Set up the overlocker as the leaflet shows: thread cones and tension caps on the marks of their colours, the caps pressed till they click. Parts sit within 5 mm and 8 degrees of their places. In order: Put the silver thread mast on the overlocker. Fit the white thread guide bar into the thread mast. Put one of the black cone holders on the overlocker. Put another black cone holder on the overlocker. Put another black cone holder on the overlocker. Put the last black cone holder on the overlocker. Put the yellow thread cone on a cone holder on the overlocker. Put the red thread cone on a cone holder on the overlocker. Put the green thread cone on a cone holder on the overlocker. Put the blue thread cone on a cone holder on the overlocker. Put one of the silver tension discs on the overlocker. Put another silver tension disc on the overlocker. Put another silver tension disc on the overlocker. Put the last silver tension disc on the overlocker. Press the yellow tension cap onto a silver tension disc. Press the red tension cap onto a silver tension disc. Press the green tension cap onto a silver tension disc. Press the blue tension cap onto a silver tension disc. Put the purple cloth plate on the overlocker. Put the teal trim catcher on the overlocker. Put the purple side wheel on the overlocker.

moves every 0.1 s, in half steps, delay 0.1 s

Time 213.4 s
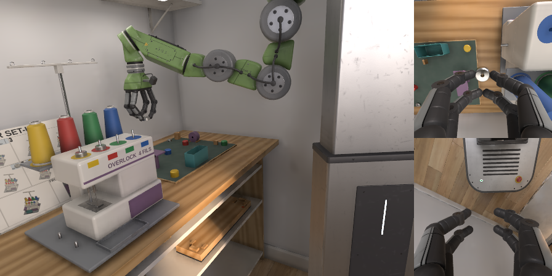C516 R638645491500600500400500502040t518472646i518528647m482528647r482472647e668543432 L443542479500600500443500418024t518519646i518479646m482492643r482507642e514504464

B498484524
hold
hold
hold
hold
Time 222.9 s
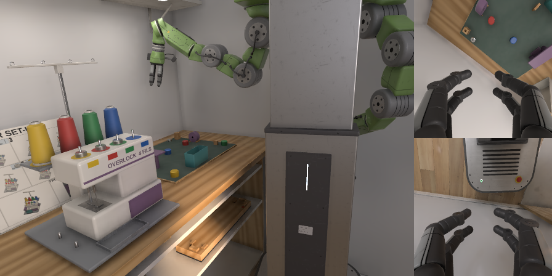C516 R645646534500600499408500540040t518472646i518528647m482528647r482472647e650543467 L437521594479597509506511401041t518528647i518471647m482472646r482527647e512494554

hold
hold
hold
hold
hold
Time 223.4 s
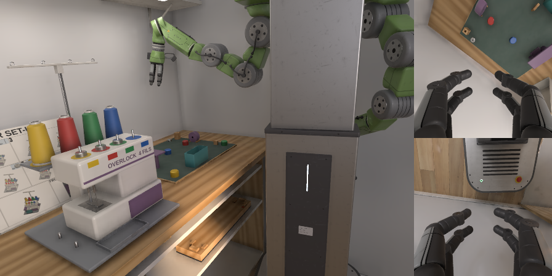C516 R645645533500600500408500540040t518472646i518528647m482528647r482472647e650543467 L437521592479597510506512401041t518528647i518471647m482472646r482528647e511494554

hold
hold
hold
hold
L502518506501490498500
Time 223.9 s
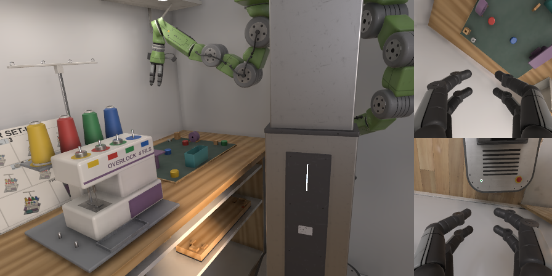C516 R645645533500600500408500540040t518472646i518528647m482528647r482472647e650543467 L437521592479597510506512401041t518528647i518471647m482472646r482528647e511494554

L502540514503480495500
L504562522502472491500
L505570524502466491500
L505578526502462491500
L505578524504462491500
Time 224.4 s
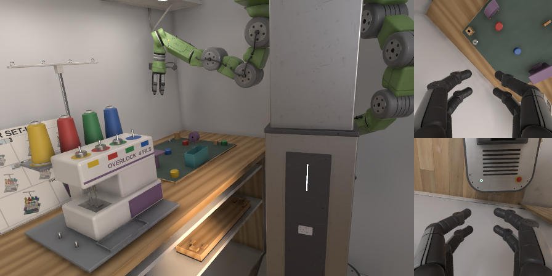C516 R645645533500600500408500540040t518472646i518528647m482528647r482472647e650543467 L437536598483598507532512406041t518528647i518471647m482472646r482528647e511499557

Re500498500 L505578524504462491500e494532514
Re501496502 L505578526502462491500e490538517
L505578526500462492500e493534519
Re500498500 L505576526500462494500e490526517
L505578524500462494500
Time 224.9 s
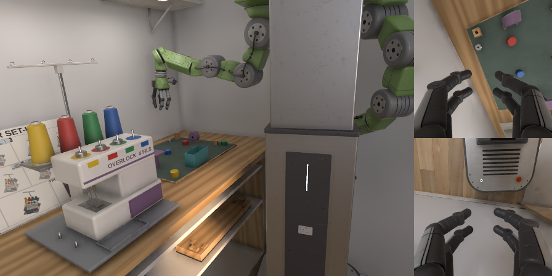C516 R645645533500600500408500540040t518472646i518528647m482528647r482472647e650543467 L438557604490600502563508423041t518528647i518471647m482472646r482528647e509507562

L503576524500462494500
L505578524500462494500
L505578526500462494500
L505576524498462494500
L502570522499464496500
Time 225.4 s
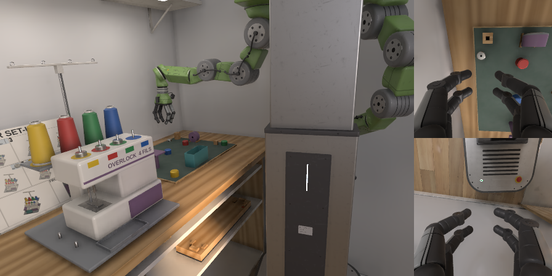C516 R645645533500600500408500540040t518472646i518528647m482528647r482472647e650543467 L439576610496600499584502446041t518528647i518472647m482472646r482527647e506509566

L502558516499474498500
L503544510499484498500
L503526503
L502512499
L501504498
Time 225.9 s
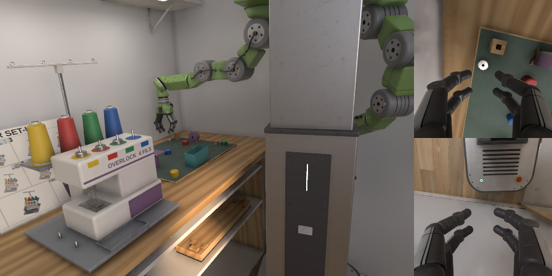C516 R645645533500600500408500540040t518472646i518528647m482528647r482472647e650543467 L440588613500600497592499461041t518528647i518472647m482472646r482527647e501510571

hold
hold
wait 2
Re500488508 L502516499
L502536499501500502500
L502550499
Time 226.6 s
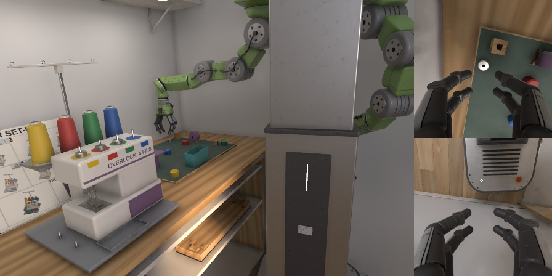C516 R645645533500600500408500540040t518472646i518528647m482528647r482472647e650541468 L440591613499600497592500461041t518528647i518472647m482472646r482527647e501512571

L502552499
L500540500
L501530498
L501514498
hold
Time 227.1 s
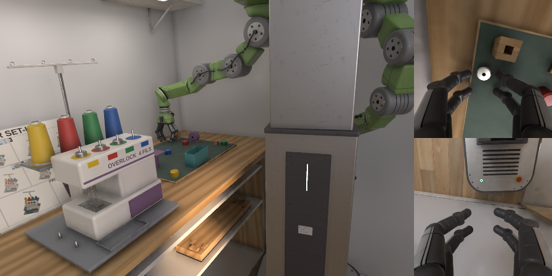C516 R645645533500600500408500540040t518472646i518528647m482528647r482472647e650541468 L439602614499600497592500461041t518529646i518472647m482472646r482528647e500514572

Lt500499500
hold
Lt500497500i500504499m500502500r500497499
L504502499t500492500i500510499m500508500r500491499
Lt500488500i500512500m500511500r500489500e505510496
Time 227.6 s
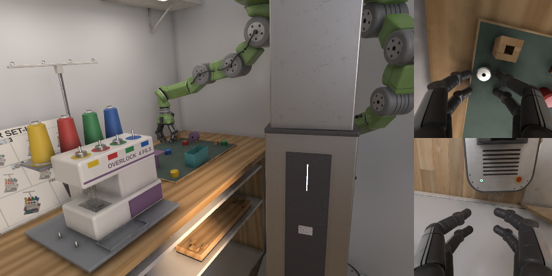C516 R645645533500600500408500540040t518472646i518528647m482528647r482472647e650541468 L440602613499600498592500461038t518528647i518474647m482474646r482524646e500514572

L504502499t500496500i500502500m500501500r500499500
L505502496t500501499i500506498m500502499r500499499
Lt500502499i500508497m500502498r500498498
Lt500500499i500508497
hold
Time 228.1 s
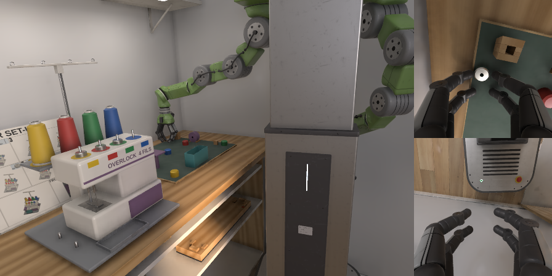C516 R645645533500600500408500540040t518472646i518528647m482528647r482472647e650541468 L439602614498600498592501461031t518522646i518475647m482480645r482519645e500515572

L507496496
L507474496e507504494
L505444496500502500500t500496499i500509498m500504499r500495499e510504491
L502418493502514499500t500494499m500506499r500494499
L502410487499526498500t500492498i500508498m500507498r500493498
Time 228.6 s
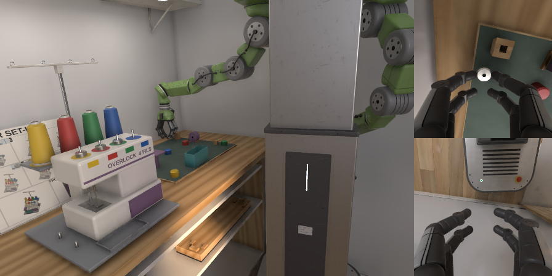C516 R645645533500600500408500540040t518472646i518528647m482528647r482472647e650541468 L440593613498600498591501458024t518522646i518481645m482484644r482514644e503516570

L503420482499534498500t500491498i500510498m500507499r500494499
L503438482499538498500t500491498i500512497r500495499
L505456482499540498500m500504499r500496499
L504462484499540498500t500491497i500514496m500503499r500497499
L505468482499540498500t500490497
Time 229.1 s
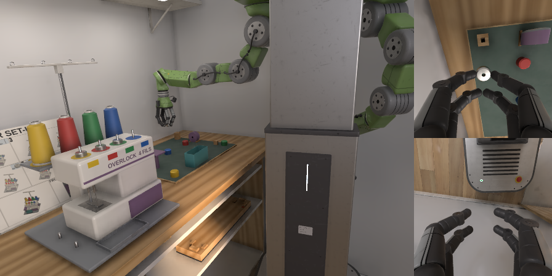C516 R645645533500600500408500540040t518472646i518528647m482528647r482472647e650541468 L440578610498600499574501433023t518520646i518481646m482492642r482507643e505514567

L503468482499540498500
L505470482499540498500
L506468484499540498500
L506472484499538498500
L503470482500538500500
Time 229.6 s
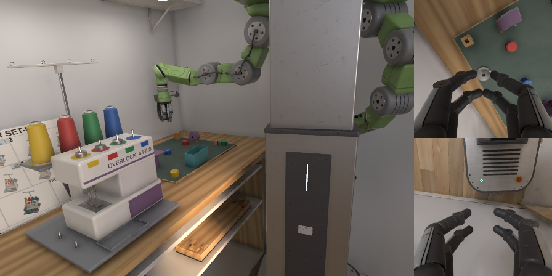C516 R645645533500600500408500540040t518472646i518528647m482528647r482472647e650541468 L441570605499600499542500409023t518520646i518481646m482492642r482507642e507513564

L503470482500540500500
L505470482499540498500
L506470484499540498500
L506470484500540500500
L505472482500538500500
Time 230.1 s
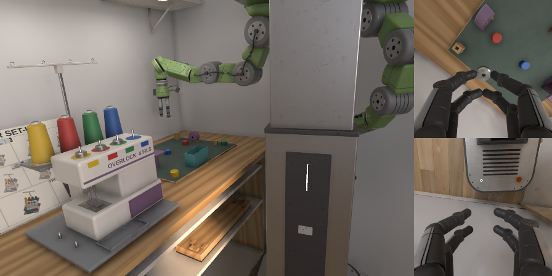C516 R645645533500600500408500540040t518472646i518528647m482528647r482472647e650541468 L442563602499600500511500401023t518520646i518481646m482492642r482507642e508512562

L505470482500538500500
L505470482499538498500
L504470484499540498500
L504470484500540500500
L506470484500540500500
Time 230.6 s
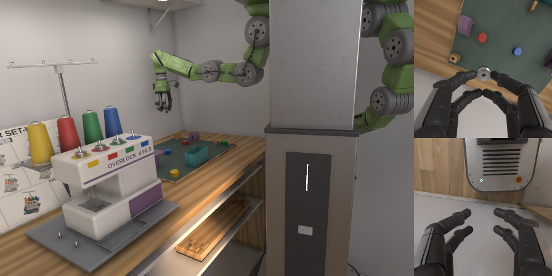C516 R645645533500600500408500540040t518472646i518528647m482528647r482472647e650541468 L443555597499600501472501404023t518520646i518481646m482492642r482507642e508511559

L505470482500538500500
L505470482500540500500
Re500502500 L503470482500540500500e502482493
L504470484500538500500
L506470484500538500500
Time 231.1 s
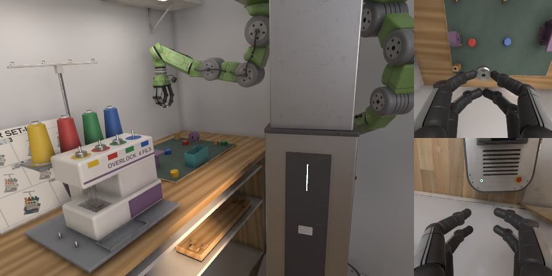C516 R645645533500600500408500540040t518472646i518528647m482528647r482472647e650541468 L444548593499600501441501420023t518520646i518481646m482492642r482507642e509507557

L506470484500540500500
L505470482500540500500
L505470482500538500500
L505470482500538500500
L506470484500540500500
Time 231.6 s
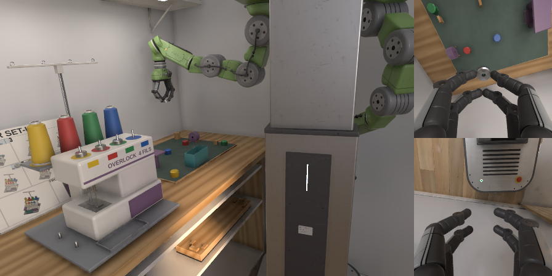C516 R645645533500600500408500540040t518472646i518528647m482528647r482472647e650541468 L445540589499600502416501445023t518520646i518481646m482492642r482507642e510504555

L506472484500540500500
L504472484500538500500
L504476486500530500500
L504480491500522500500
L502490493500512500500
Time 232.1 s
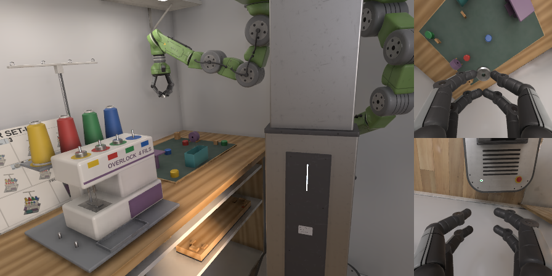C516 R645645533500600500408500540040t518472646i518528647m482528647r482472647e650541468 L445534586500600502404501472023t518520646i518481646m482492642r482507642e510500553

hold
hold
hold
L504496499
R502490499e500490500 L504488499e502488499
R502474499e500474500 L502472499e500474500
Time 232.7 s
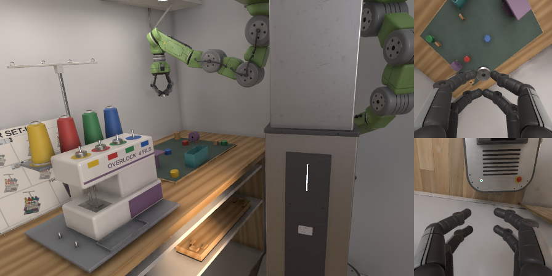C516 R645645533500600500408500540040t518472646i518528647m482528647r482472647e650541468 L445534585500600502403501474023t518520646i518481646m482492642r482507642e510500553

R500460500e500460500 L502458499e500460500
R500458500e501456502 L502456499e500458500
R502466499e501464502 L501464498e500466500
R502482499e500480500 L502480499
hold
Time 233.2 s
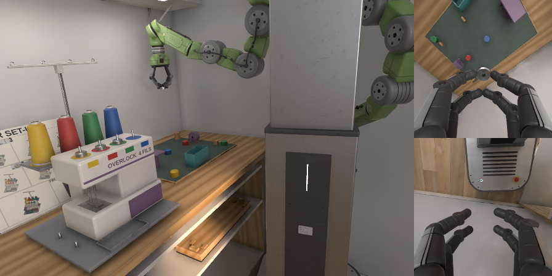C516 R645636533500600500408500540040t518472646i518528647m482528647r482472647e650532468 L445524585500600502403500474023t518520646i518481646m482492642r482507642e510490553

hold
hold
hold
B500500502
B499499509
B498496520
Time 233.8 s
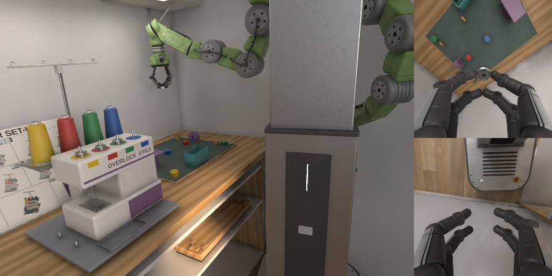C516 R645636533500600500408500540040t518472646i518528647m482528647r482472647e650532469 L445524585500600502403500474023t518520646i518481646m482492642r482507642e510490552

B497494533
B496492545
B494490555
B493488564
B493487572
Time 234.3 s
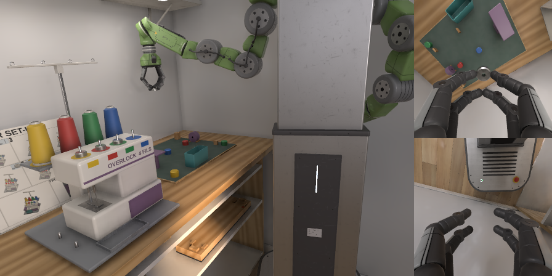C516 R641636537500600500403500525040t518472646i518528647m482528647r482472647e657532474 L436525558500600502408500460023t518520646i518481646m482492642r482507642e504490533

B493486577
B493486580
B492485581
B492485581
B493486578
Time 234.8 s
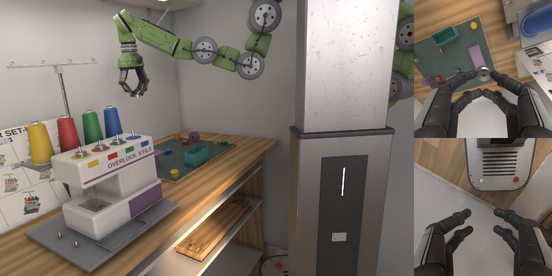C516 R632636541500600500400500498040t518472646i518528647m482528647r482472647e665532486 L429525505499600502423501436023t518520646i518481646m482492642r482507642e502490499

B493487573
L502498501 B493488567
B494490558
B496492548
B497494536
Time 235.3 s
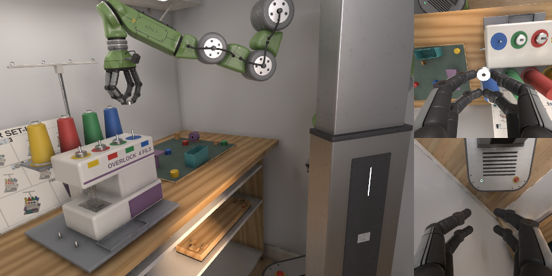C516 R624636543500600500404500474040t518472646i518528647m482528647r482472647e669532497 L436524459498600502441501419023t518520646i518481646m482492642r482507642e507490473

L501500504498500501500 B497495525
B499498512
hold
hold
hold
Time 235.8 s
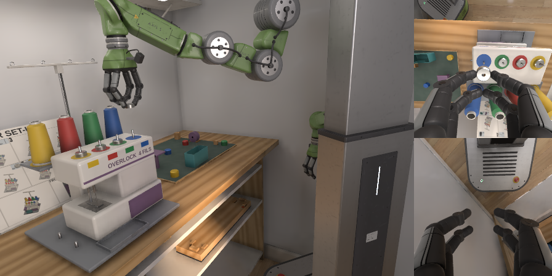C516 R622636544500600500405500468040t518472646i518528647m482528647r482472647e669532500 L439524448498600501446500416023t518520646i518481646m482492642r482507642e509491468

hold
L504496499
hold
hold
hold
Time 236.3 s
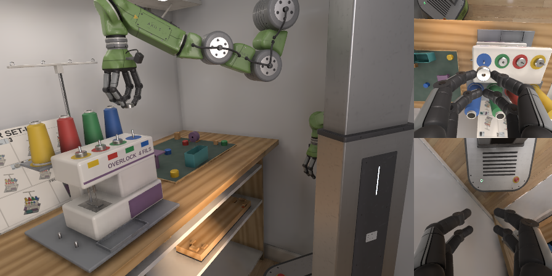C516 R622636544500600500405500468040t518472646i518528647m482528647r482472647e669532500 L439524449498600501446500416023t518520646i518481646m482492642r482507642e509491468

hold
L502518499
L503538497e506526498
L503550495e508530500
Re502500499 L503546495e506530500
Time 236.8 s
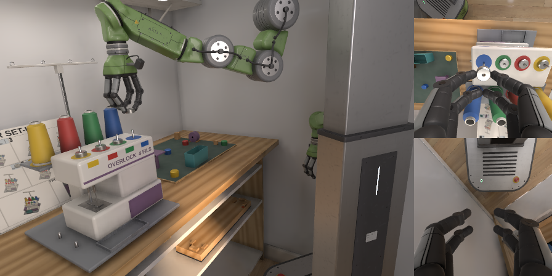C516 R622636544500600500405500468040t518472646i518528647m482528647r482472647e669532500 L439531448498600501446500416023t518520646i518481646m482492642r482507642e510495468

L503534497e508520500
L504520499
L502510499
L502506501
hold
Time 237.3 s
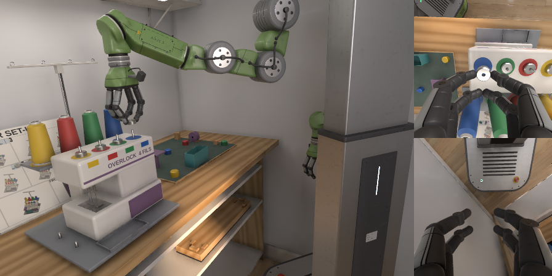C516 R622636544500600500405500468040t518472646i518528647m482528647r482472647e669531500 L439537448498600501446500416023t518520646i518481646m482492642r482507642e510498468

hold
L502498499
hold
L502500499501500502500
L501502504502500506500
L502508506502500508500
L501512504
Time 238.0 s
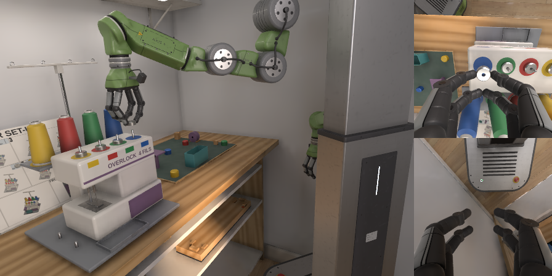C516 R622636544500600500405500468040t518472646i518528647m482528647r482472647e669532500 L439538448495600502446499416023t518520646i518481646m482492642r482507642e512500469

L502518501
L501518502
L502518501
L502518499
L502524499
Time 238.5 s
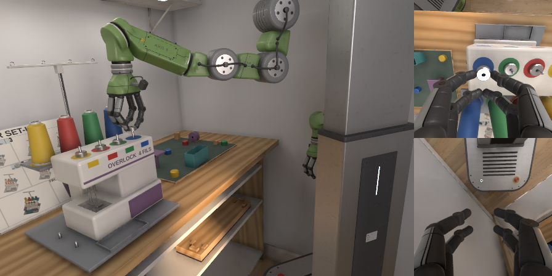C516 R622636544500600500405500468040t518472646i518528647m482528647r482472647e669531500 L439543448494600502446499416023t518520646i518481646m482492642r482507642e512504469

L502528501
L502526501
L502516501
hold
hold
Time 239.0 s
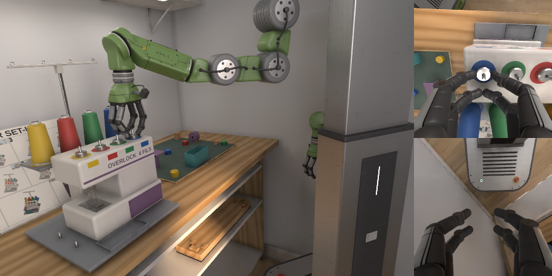C516 R622636544500600500405500468040t518472646i518528647m482528647r482472647e669531500 L439548448494600502446499416024t518521647i518481647m482492642r482507642e513507469

Lt500495499i500507498
Lt500499500i500501500m500501500r500499500
Lt500501500i500499500m500499500r500501500
Lt500501500i500498500m500498500r500502500
Lt500502499i500498500m500497500r500503500
Lt500503499i500497500m500496500r500504500
Lt500509500i500490501m500486503r500515503
Lt500509500i500486500m500483503r500518503
Lt500505500i500485500m500484503r500516503
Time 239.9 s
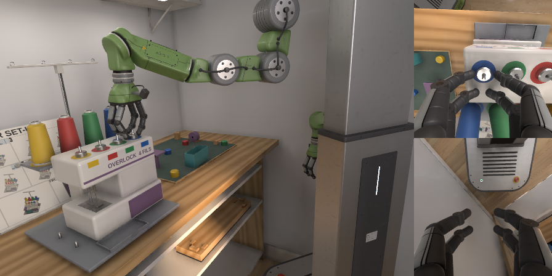C516 R622636544500600500405500468040t518472646i518528647m482528647r482472647e669532500 L439548448495600502446499416039t518530646i518474646m482480645r482520645e513507469

Li500487501r500510502
Li500491501m500495501r500506501
Lm500497501
Li500496500
Li500498501
L503488503501502502500i500499501
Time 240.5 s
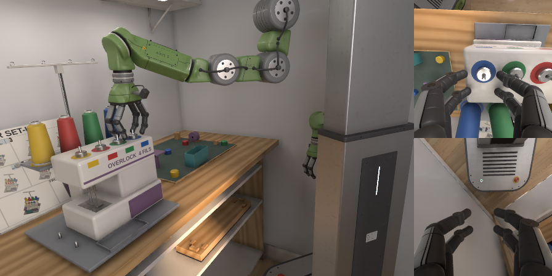C516 R622636544500600500405500468040t518472646i518528647m482528647r482472647e669532500 L439548448495600502446499416051t518531646i518464646m482469647r482531646e513507469

L507466509499508502500i500500501
L512454520497516505500i500504500
L519462530498526507500i500505500
L526472538496534509500
L526480540495538510500i500503500
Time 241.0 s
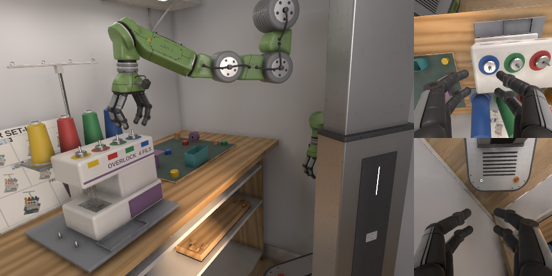C516 R622636544500600500405500468040t518472646i518528647m482528647r482472647e669532500 L442540454490599502432494427048t518531646i518467647m482469647r482531646e518506472

L527482542494538508500
L524484541494538508500
L524486541493538506500
L524490541493538506500
L526496540493538504500
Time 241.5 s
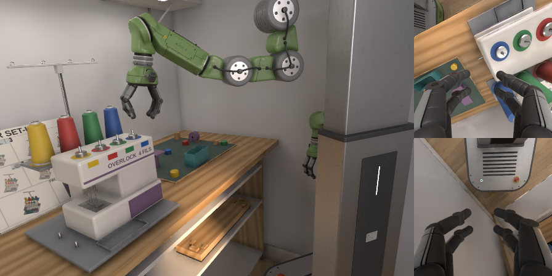C516 R622636544500600500405500468040t518472646i518528647m482528647r482472647e669532500 L448536465482598500412485454046t518531646i518469647m482469647r482531646e526510477

L526504540493538504500
L527514542492536502500
L527524542494538500500
L524536541493538498500
L524550541495538495500
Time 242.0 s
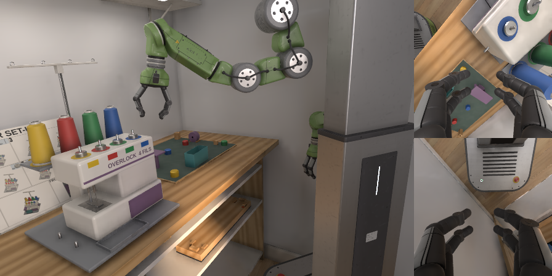C516 R622636544500600500405500468040t518472646i518528647m482528647r482472647e669532500 L454541475481598500403481488046t518531646i518469647m482469647r482531646e533516481

L524566541493536491500e524528512
L522576540495536489500
L522584540495538489500
L522586540497538488500
L524586541497536488500
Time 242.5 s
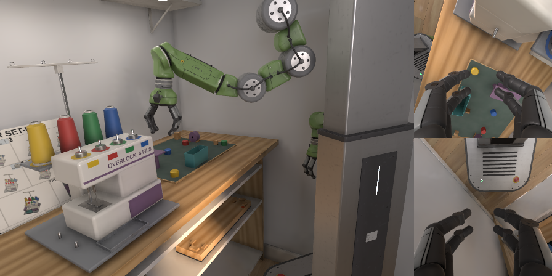C516 R622636544500600500405500468040t518472646i518528647m482528647r482472647e669531500 L460561486490599500403490522046t518531646i518469647m482469647r482531646e538526484

L524584541499536490500
L524582539499536490500
L521580536499536490500
L517570530500530492500
L512554521501518496500
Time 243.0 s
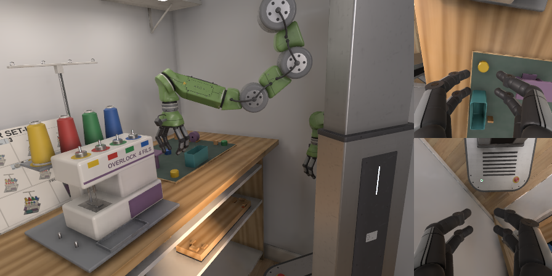C516 R622636544500600500405500468040t518472646i518528647m482528647r482472647e669531500 L465580495499600500413499549046t518531646i518469647m482469647r482531646e541533486

L507536510501508498500
L505520503500504500500
L502508499
hold
hold
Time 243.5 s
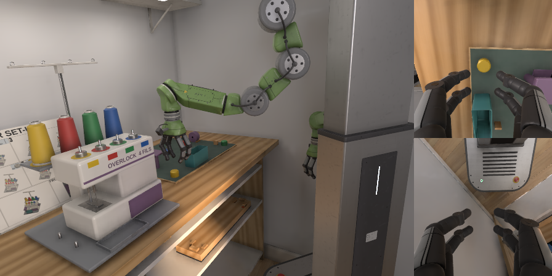C516 R622636544500600500405500468040t518472646i518528647m482528647r482472647e669531500 L466588497500600500416500554046t518531646i518469647m482469647r482531646e541536486

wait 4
L500500500
hold
hold
L502498499
L502502499
L500518500
L498536501
L500550500
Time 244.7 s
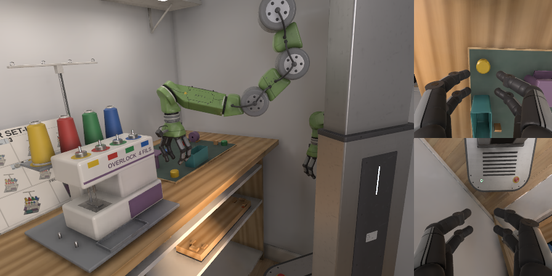C516 R622636544500600500405500468040t518472646i518528647m482528647r482472647e669531500 L466591497500600500416500554046t518531646i518469647m482469647r482531646e541537486

L502552499
L502544499
L502530499
L502514499
L502504499
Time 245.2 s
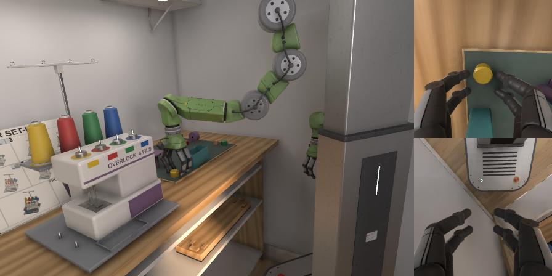C516 R622636544500600500405500468040t518472646i518528647m482528647r482472647e669531500 L466601497500600500416500554046t518531646i518469647m482469647r482531646e542540486

hold
hold
Lt500495500i500506500m500506500r500495500
Lt500490500i500512500m500511500r500489500
Lt500489500i500512500m500512500r500488500
Lt500497500i500506499m500506499r500495499
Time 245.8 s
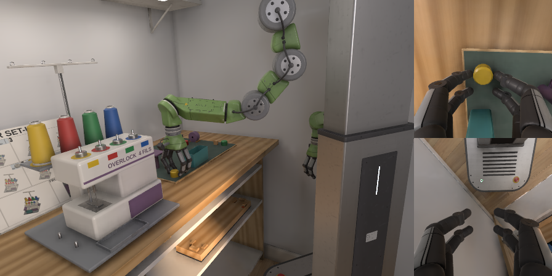C516 R622636544500600500405500468040t518472646i518528647m482528647r482472647e669531500 L466601497500600500416500554030t518523646i518477647m482478647r482522647e542540486

Lt500489496i500518493m500517493r500483494
Lt500478490i500533483m500530484r500471485
Lt500472486i500539478m500533480r500467481
Lt500473487i500537480m500521488r500479488
L502484499t500471487i500540479m500521489r500478488
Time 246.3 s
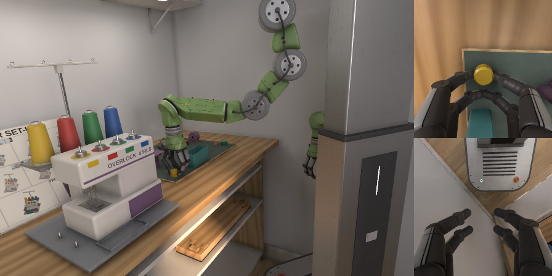C516 R622636544500600500405500468040t518472646i518528647m482528647r482472647e669531500 L466601497500600500416500554025t518521645i518480646m482496639r482506640e542540486

L502458499
L498428494501498502500
L494406485501496502500
L486394473499492502500t500474488i500539479m500520488r500479488e480472497
L478396460499488504500t500476489i500537481m500519489r500481489e470472496
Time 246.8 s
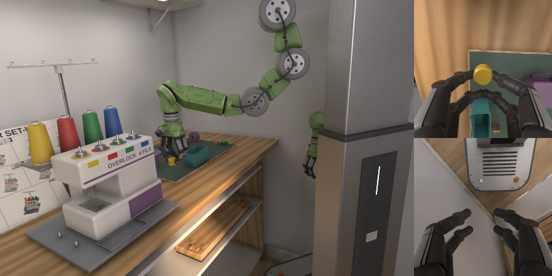C516 R622636544500600500405500468040t518472646i518528647m482528647r482472647e669531500 L464583494498600500415498552025t518520645i518479646m482496641r482506641e541535486

L471400450498484507500t500476490i500536482m500517490r500482490
L468406440498482507500t500477491i500535483m500517491r500483491
L468408438498482507500m500516491
L465408437498482507500t500477490r500484491
L466408439498482509500t500478491i500533485m500514492r500485492
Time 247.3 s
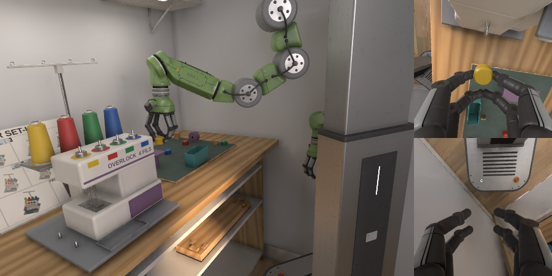C516 R622636544500600500405500468040t518472646i518528647m482528647r482472647e669531500 L457561481492600499409493540025t518520646i518479646m482496641r482506641e534528484

L468408438500482508500t500480491i500531486m500513493r500487493
L468410438500482508500t500480492i500530487m500512494r500488494
L465412435500480508500t500481492i500529487m500511494
L461420430500478508500i500529488m500511495
L457428423502478506500
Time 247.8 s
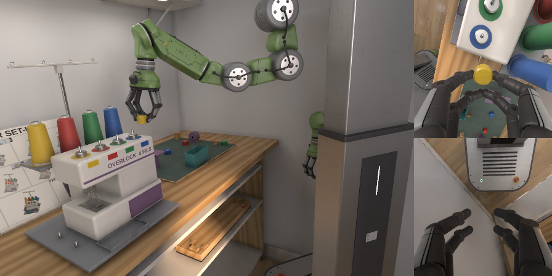C516 R622636544500600500405500468040t518472646i518528647m482528647r482472647e669531500 L446536463485599497403486522026t518521646i518479646m482495641r482506641e522511477

L454442418503476503500t500481493i500528488m500510495r500489495
L449458409504472499500t500482493
L446478405503470497500r500490495
L445494401505470495500i500527489
L445508401504472493500m500509495
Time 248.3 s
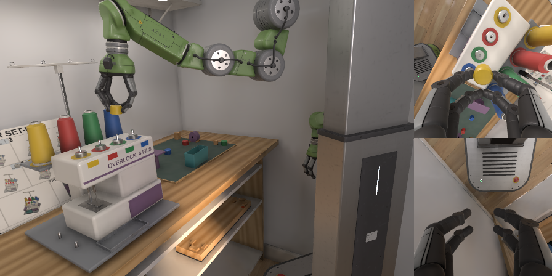C516 R622636544500600500405500468040t518472646i518528647m482528647r482472647e669531500 L432528439489599498401489497026t518521646i518479646m482495641r482506642e505497464

L443516402504472491500
Re500502500 L447520409504472491500e437434445
L452520418502474491500e444430449
L462518432498480494500
L475518455498486499500
